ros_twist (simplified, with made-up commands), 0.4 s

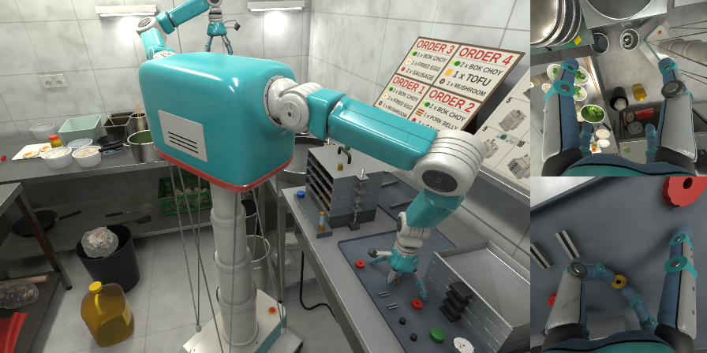R 163 -547 10, 0 1 -100, 99 -17 0, 17, tips 0 -15 111, 87 0 116, 0 15 111, -85 0 117. L 396 416 536, 0 0 -100, 0 -100 0, 126, tips 0 73 123, 73 0 123, 0 -73 123, -73 0 123. Base. Camera -541 -649 746, 65 56 -52, 65 -76 -2

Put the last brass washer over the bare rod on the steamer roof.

right_twist: {linear: {x: 0.001, y: 0.006, z: 0.065}, angular: {x: 0.00, y: 0.00, z: 0.02}}
right_gripper: {position: 0.002}
right_thumb: {thumb_x: 0.000, thumb_y: 0.000, thumb_z: 0.000}
right_index: {index_x: -0.003, index_y: 0.000, index_z: 0.002}
right_middle: {middle_x: 0.000, middle_y: 0.000, middle_z: 0.000}
right_ring: {ring_x: 0.005, ring_y: 0.000, ring_z: 0.003}
left_twist: {linear: {x: 0.000, y: 0.000, z: 0.000}, angular: {x: 0.00, y: 0.00, z: 0.00}}
left_gripper: {position: 0.126}
left_thumb: {thumb_x: 0.000, thumb_y: 0.000, thumb_z: 0.000}
left_index: {index_x: 0.000, index_y: 0.000, index_z: 0.000}
left_middle: {middle_x: 0.000, middle_y: 0.000, middle_z: 0.000}
left_ring: {ring_x: 0.000, ring_y: 0.000, ring_z: 0.000}
cmd_vel: {linear: {x: 0.000, y: 0.000}, angular: {z: 0.000}}
